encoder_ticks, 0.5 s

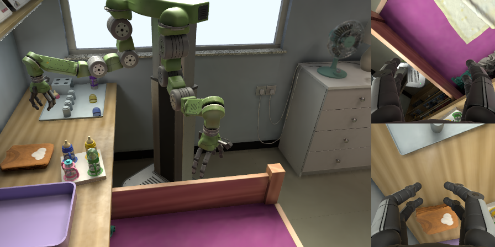R joints 23 -10 77 43 126 141 -24, 484 -370 163, 0 0 -100, -59 81 0, 44, tips 18 -30 147, 18 30 147, -18 30 147, -18 -30 147. L joints 65 -16 79 54 109 160 -128, 253 569 194, 0 0 -100, 99 13 0, 126, tips 18 74 147, 18 -74 147, -18 -74 147, -18 74 147. Torso joints 719. Base. Camera 1008 1120 977, -62 -56 -54, -68 73 3
2314,1929,2928,2533,3476,3653,1772,44,18,-30,147,18,30,147,-18,30,147,-18,-30,147,2790,1869,2942,2667,3292,3870,587,126,18,74,147,18,-74,147,-18,-74,147,-18,74,147,719,0,0,2048

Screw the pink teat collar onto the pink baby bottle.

2502,1951,2896,2501,3527,3577,1576,44,18,-30,147,18,29,146,-18,30,147,-18,-31,147,2789,1869,2941,2667,3292,3870,588,126,18,74,147,18,-74,147,-18,-74,147,-18,74,147,719,0,0,2048
